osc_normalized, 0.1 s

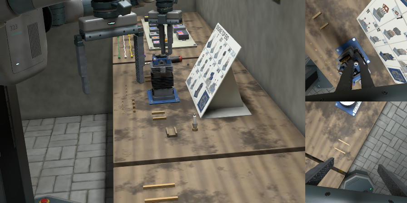R 732 -404 348, 0 0 -100, -64 -77 0, 128. L 503 406 191, 0 0 -100, 100 9 0, 17. Base. Camera 1329 -1380 734, -42 83 -36, 90 43 -6

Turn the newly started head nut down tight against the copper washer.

[0.000, 0.000, 0.000, 0.000, 0.000, 0.000, -1.00, 0.000, 0.000, 0.000, 0.001, 0.011, 0.331, 0.73, 0.000, 0.000, 0.000]
